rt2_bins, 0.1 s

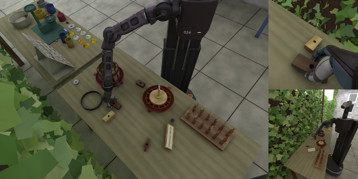R 350 -465 21, 2 37 -93, 86 -48 -17, 32, tips 13 16 104, 20 60 105, 5 61 105, -8 33 54, -18 33 49. Base. Camera 916 -205 1082, -54 -10 -83, -9 99 -7

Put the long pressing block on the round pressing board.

0 128 132 137 128 128 132 203 128 128 128 128 128 128 128 128 128 128 128 127 128 128 128 128 128 128
